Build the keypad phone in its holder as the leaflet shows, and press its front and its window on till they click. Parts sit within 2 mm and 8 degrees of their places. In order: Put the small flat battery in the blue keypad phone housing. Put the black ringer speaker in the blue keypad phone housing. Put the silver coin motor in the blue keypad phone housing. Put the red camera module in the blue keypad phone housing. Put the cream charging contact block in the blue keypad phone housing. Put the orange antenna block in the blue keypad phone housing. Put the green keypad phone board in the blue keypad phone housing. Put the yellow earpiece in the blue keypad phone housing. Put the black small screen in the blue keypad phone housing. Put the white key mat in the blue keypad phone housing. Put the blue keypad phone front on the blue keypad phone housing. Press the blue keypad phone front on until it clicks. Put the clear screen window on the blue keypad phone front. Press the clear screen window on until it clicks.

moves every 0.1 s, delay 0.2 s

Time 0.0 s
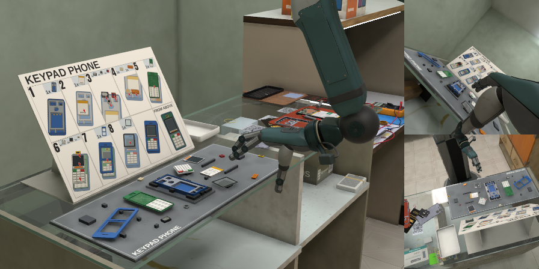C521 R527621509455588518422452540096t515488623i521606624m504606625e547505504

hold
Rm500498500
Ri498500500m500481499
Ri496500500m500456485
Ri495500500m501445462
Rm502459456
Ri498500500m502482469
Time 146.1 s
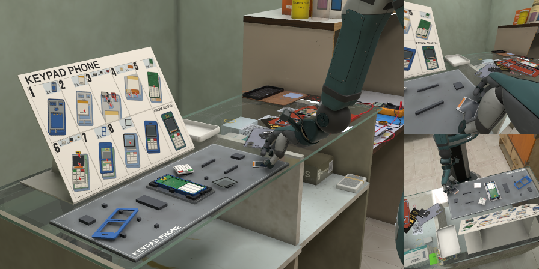C521 R535635558439579501499498600024t516520606i516574607m506543573e590514504

hold
R500501500t501500500
hold
Rt501499501
Rt500504501i500495500
Rt500504500
Ri500495500
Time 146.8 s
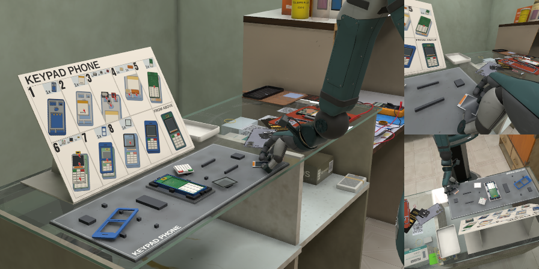C521 R534638558438579501499498600026t517519606i517575608m506543574e588516507

Ri501495500
Ri501495500
Rt499499500i500499499
Rt499501499i500497498m500500498
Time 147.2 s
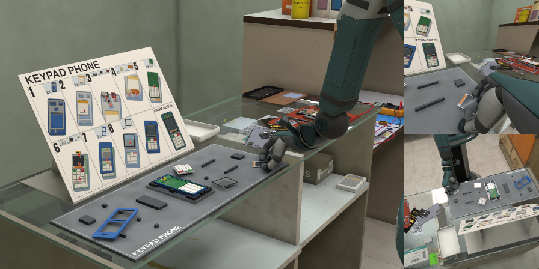C521 R534638558438579501499498600020t518521606i517570608m506543574e588516507

Rt499502499m500500497
Rm500500497
Rm500500497
Rm500500497
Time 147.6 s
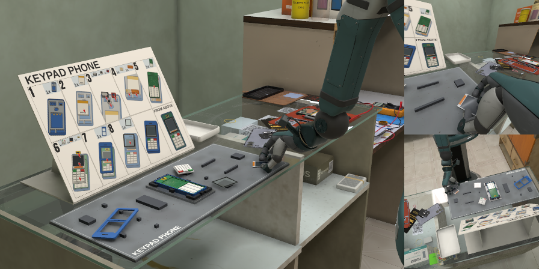C521 R534638558438579501499498600020t518521606i517570608m506543572e588516507

hold
hold
R499500501500494492500
R499500501501488483500
R498500501503483479500
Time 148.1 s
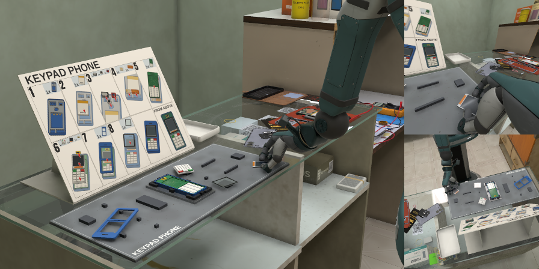C521 R534638558438579501499498600020t518521606i517570608m506543569e588516507

R499500501504481479500
R498500501505479479500
R498500500507477480500
R498500500508476482500i501496499m500501499
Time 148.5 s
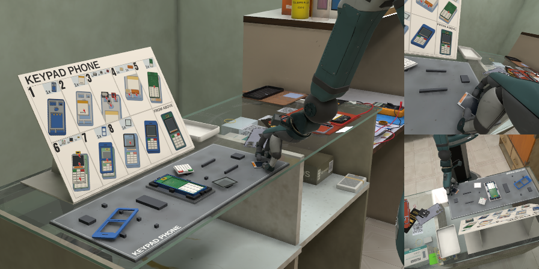C521 R535639558466594493473498596020t518521606i517570607m506543568e590513504

R498499500510475483500
R498499500511474484500i500497500
R497500499512474485500
R498500498514474486500
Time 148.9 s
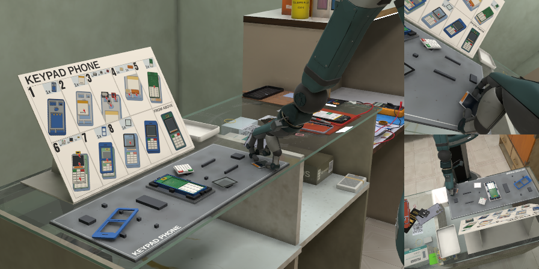C521 R535639558491599496445498583020t517522606i517570607m506544568e590513502

R498500498515474488500
R499501498516475489500
R499501498517476490500
R499501498518478492500
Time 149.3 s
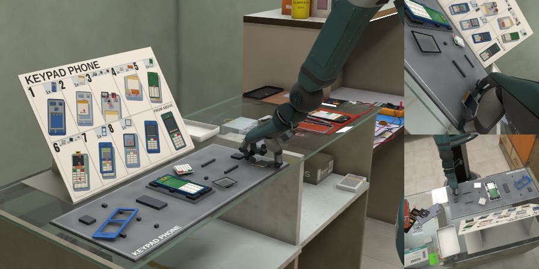C521 R535638559510598519415498553020t517522606i517570608m506544568e589513501

R499501497519480494500
R500501497519482495500i501496499
R501501498517485496500
R500501499511491497500t500502500m500500499
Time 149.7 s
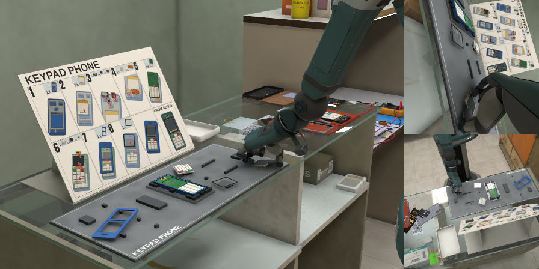C521 R535638559510589544404498527020t517522606i517570608m506544568e588513501

Ri501495498m500500498
hold
Rm500500498
Ri501496499m500500499
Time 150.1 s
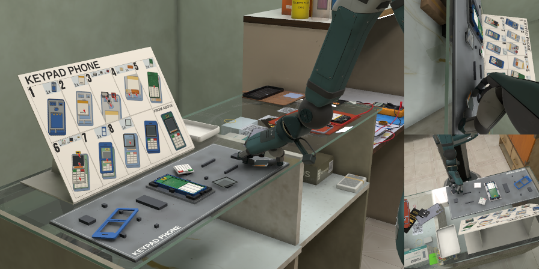C521 R535638559506580559401499512020t517522606i517570608m506544566e587514501

Rt500501500i500499500m500500501
Rt500499500i500501500m500500501
Rt500496500i500503500
Rt499494501i500505500
Rt498492502i499510499m500499504
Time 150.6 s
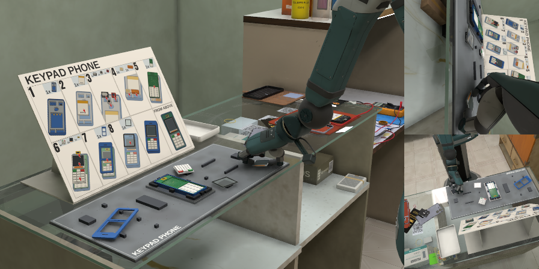C521 R535637559506581559401499512020t517522606i517570608m506544566e587514501

Rt498492502i499510499m500500505
Rt498493502i499506499m500500506
Rt500495501i499500500m500500504
R501500500t501496501i500498500m500500503
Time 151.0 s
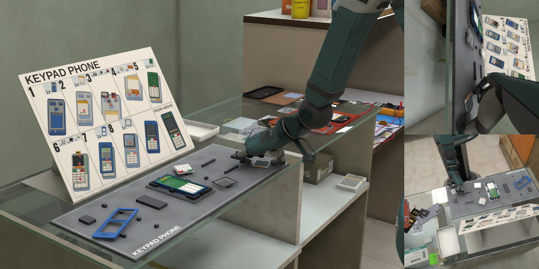C521 R535638559506581559401499512031t515516608i516579607m506544569e587514501

R500499500t502497501i500498500
R500497500t502498501m500500501
R500495500t502499500i500499500
R500492500499501501500t501503499
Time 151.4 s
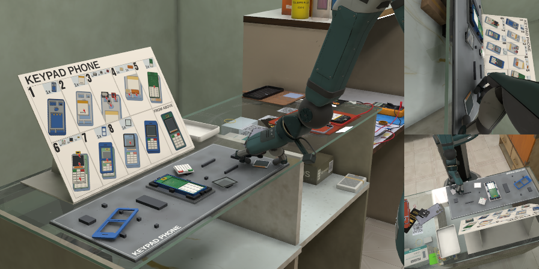C521 R535637559507581559401499512035t514512609i516579607m506544574e587513501

R500490500498503503500t500504498
R501491500494508506500t500504498
R502493501491512510500
R502495502488517513500
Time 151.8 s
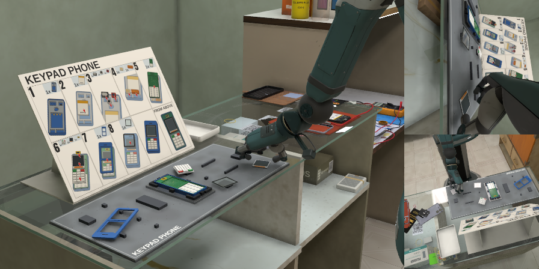C521 R535635559506581558401498514034t516512608i516578607m506544574e589512499

R503498502485520516500
R503499502484522518500
R504499501484522518500
R504499501484522518500
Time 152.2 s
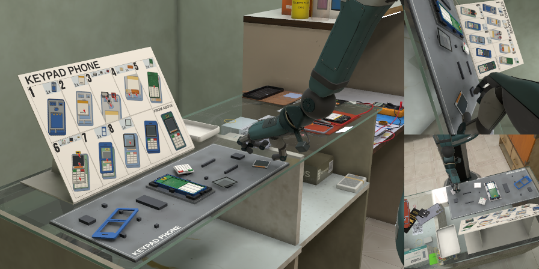C521 R536633559502591542409485538030t516516607i516578607m506544574e592511498

R505499502485522518500
R505500502485522519500
R505501501485522519500
R505501501485522519500
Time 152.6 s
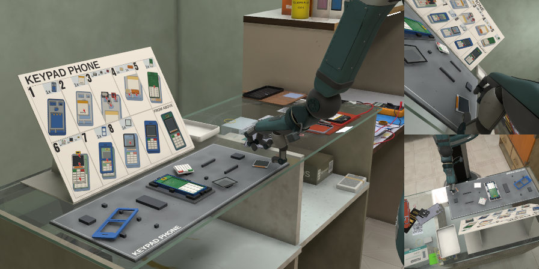C521 R537633558487597522431476569030t516516607i516578607m506544574e593511499

R505500501485521519500
R505501500485521519500
R506501500485521519500
R505502500486519517500
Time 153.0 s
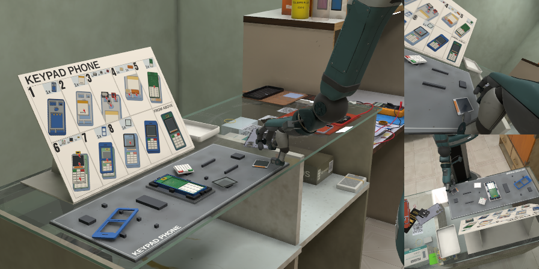C521 R538633558468594509459478589030t516516607i516578607m506544574e593511500

R504502500489516515500
R503502500492511511500
R502501500495507506500
R501500500498503503500
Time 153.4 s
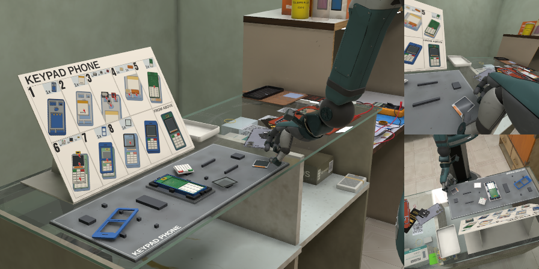C521 R539633558446584503491491599030t516516607i516578607m506544574e593512502

hold
R500500500500500500500
hold
hold
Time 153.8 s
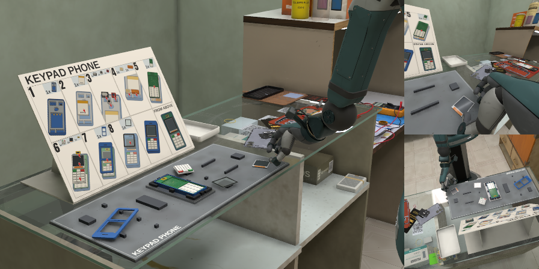C521 R539633558440580503500497600030t516516607i516578607m506544574e593512502

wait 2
R498500500
R496500501
R492502502499500501500
R490505502
R491509501499500501500
R494511501
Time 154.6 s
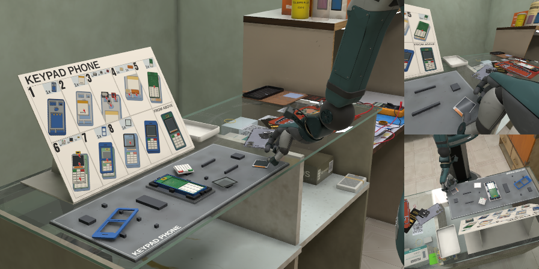C521 R538633558439579502500497600030t516516607i516578607m506544574e592512503

R497510500
R499507500
R500504500500500500500
hold
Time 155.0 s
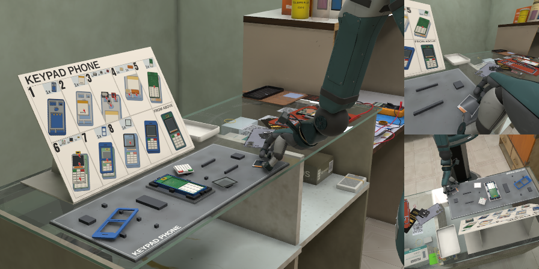C521 R534637559438579501499498600030t516516607i516578607m506544574e588515506

hold
Rt500505499i500495500
hold
Ri500495500
Ri500500501
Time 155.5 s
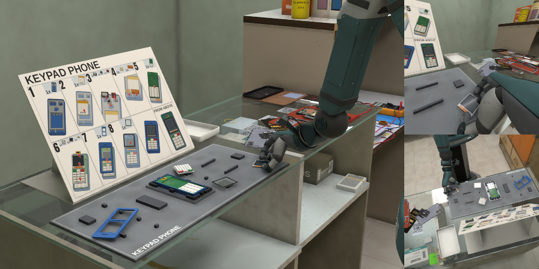C521 R534638558438579501499498600029t516516607i516577607m506544574e588516507

Rt499501500i500498500
Rt500503500i501496499m500500497
hold
Rt500504499m500500497
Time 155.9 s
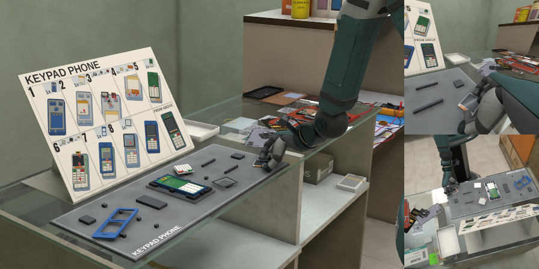C521 R534638558438579501499498600025t517519606i516575608m506544574e588516507

Ri500497499m500500497
Ri500497499m500500497
Rt500502499i500498499m500500497
R499501501501496495500m500500497
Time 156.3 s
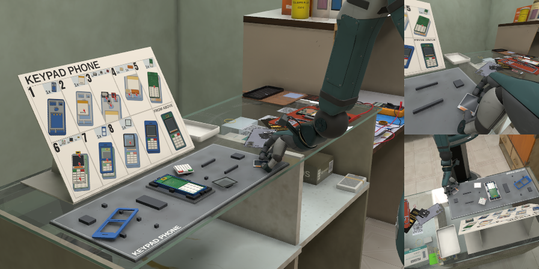C521 R535638558438579501500498600024t517519606i517573608m506544571e588516507

R498501501501489485500t499502500m500500499
R498500501503482477500
R498500501504477474500m500500501
R499500500506475475500
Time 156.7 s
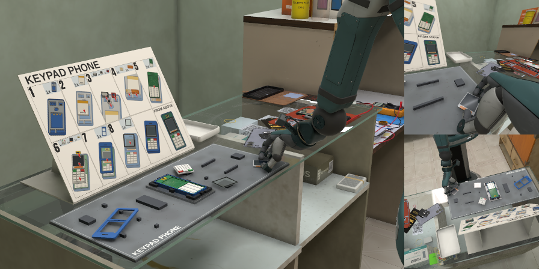C521 R534638559446584498493498600024t518520606i516574607m506544567e589515506

R498499500508474478500
R498499500509475482500t498503499i500496499m500500499
R498500500509478485500
R499498500506484490500t500502499i501497500
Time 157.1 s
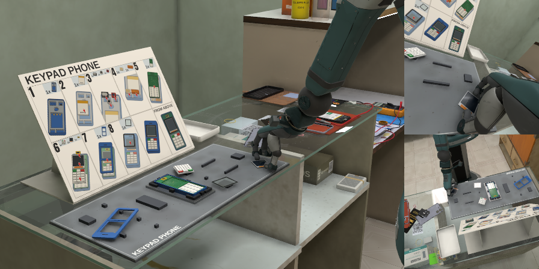C521 R535638559480598493458498591024t517520607i517574607m506544568e590513503

R499495499
R499490499501498499500m500500501
R498486499i500497499
R493484495500498500500
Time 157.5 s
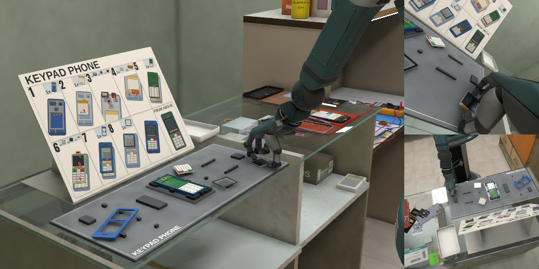C521 R535638559496600499438499579024t517520606i517574608m506544567e590513502

R484485490500496500500
R474489484500493500500
R464494478500491500500
R457498472500489500500
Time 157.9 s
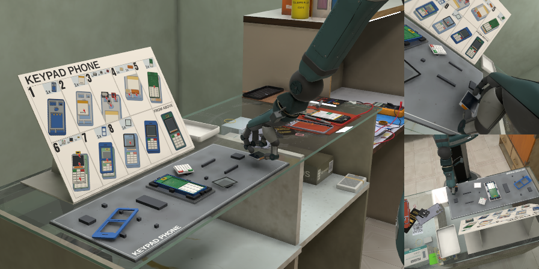C521 R532632557496600499436499576024t517520606i517574608m506544568e592510498

R453500470500489501500
R452500469499489501500
R452500468499489500500
R452500468500489500500t500503500i501496499m500500499
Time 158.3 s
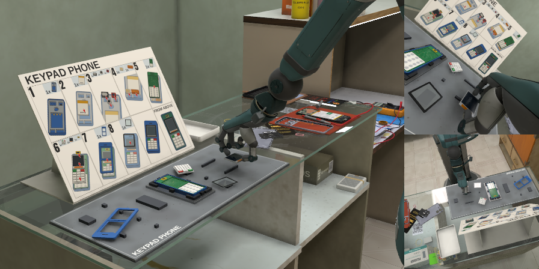C521 R516630547497600499425498566024t517520606i516574608m506544568e587511495

R452501468500489501500
R455502470500490501500t500503499m500500498
R460504473500492501500t500504499
R468504478500494501500m500501498
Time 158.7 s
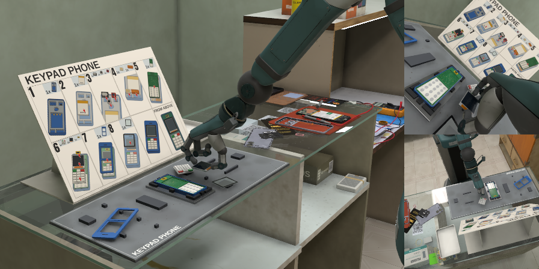C521 R499630536497600498416499555024t517520607i517573608m506544567e578515493

R478504485500496500500
R488503491t500503499
R495501496t500502499i500497499m500500501
R499500498500500501500m500499502
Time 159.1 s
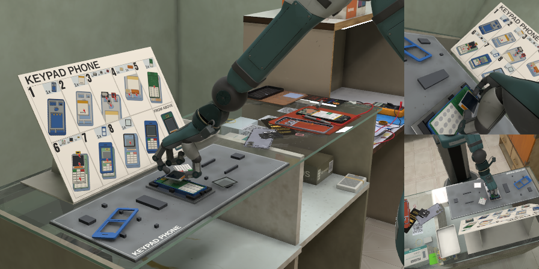C521 R483632526497600497411499545024t517520607i517573608m506545565e571519492

hold
Rm500499502
hold
hold
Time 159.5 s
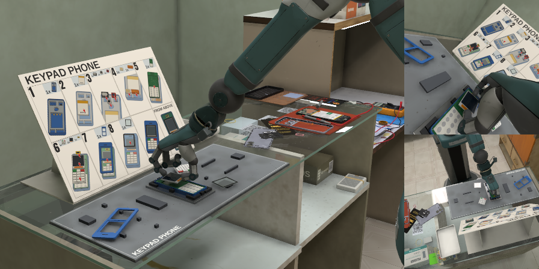C521 R482632525497600497410498544024t517520607i517573608m506544566e570520491

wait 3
R500500500498503501500
R501501500496505502500
R501504501496506502500
R501505501496506502500
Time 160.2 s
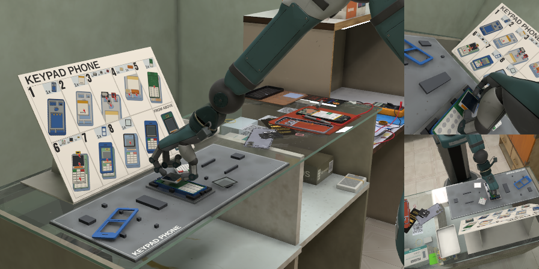C521 R482632525496600496411498546024t517520607i517573608m506543567e570520491

R501506500
R500504500
R500502500
hold
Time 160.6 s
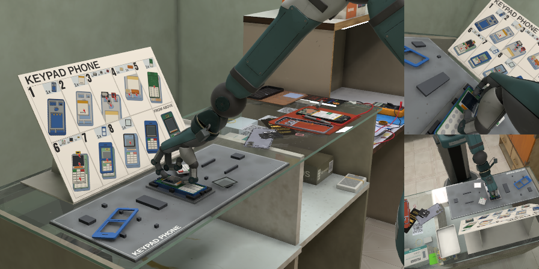C521 R482634525493599492415498553024t517520607i517573608m506543567e569520492

hold
hold
Ri500498499
Rt500501500i500499500
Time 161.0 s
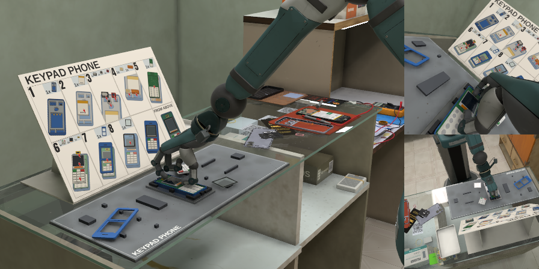C521 R482635525493599492415498553024t517520607i517573608m506543567e569520492

R500501500t500499500i500501500
Rt498497500i500503500
Rt498496501i500504500
hold
hold
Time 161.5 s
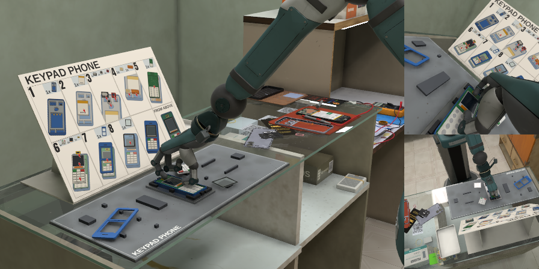C521 R482635525493599492415498553026t516518606i516575608m506543567e569520492

Rt501498500
hold
R500501500t501498500
R500500500t501498500
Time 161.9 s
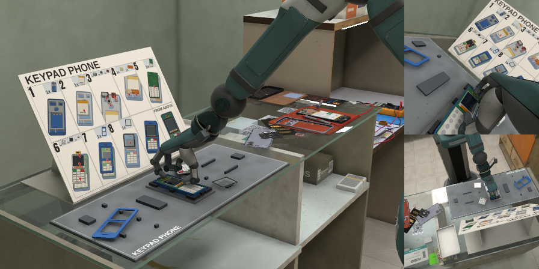C521 R482635525493599492415498553029t515516607i516577608m506543567e569520492

R500498500
R500494500
R501489501499502501500t500501500m500500503
R502486503498503501500m500500505
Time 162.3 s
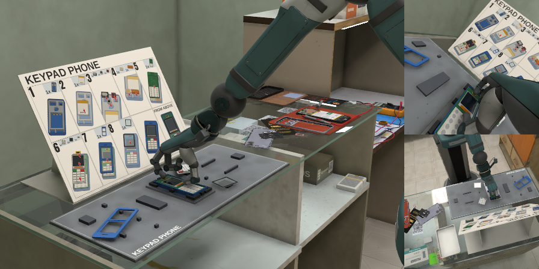C521 R482634525493599492415499552031t516515607i516578608m506543567e569520492

R504487505497504500500m500500505
R504489506497505500500
R503494506497505501500m500500502
R502497505498504501500
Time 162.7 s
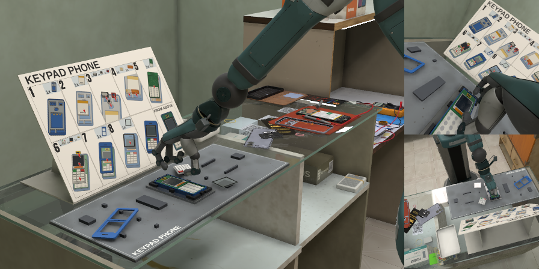C521 R483629526492599489418500557030t516516607i516578608m506543572e572518491

hold
R501500501
hold
hold
